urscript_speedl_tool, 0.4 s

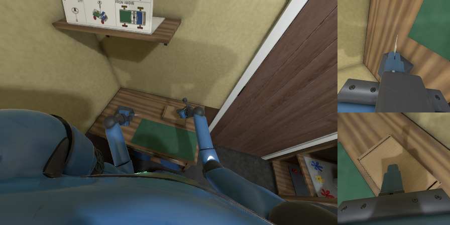R 73 724 500, -48 71 53, 74 0 67, 0. L -261 676 433, 17 73 66, -8 68 -73, 0. Base. Head 14 56. Camera 825, 0 83 56, 100 0 0

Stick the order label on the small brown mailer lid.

speedl(in_tool([0.015, 0.105, -0.031, 0.00, 0.00, 0.00]), a=5) # right
rq_move(255) # right
speedl(in_tool([0.216, -0.055, 0.079, 0.03, -0.10, 0.12]), a=5) # left
rq_move(255) # left
set_base([0.000, 0.000, 0.000])
set_head([0.00, 0.00])
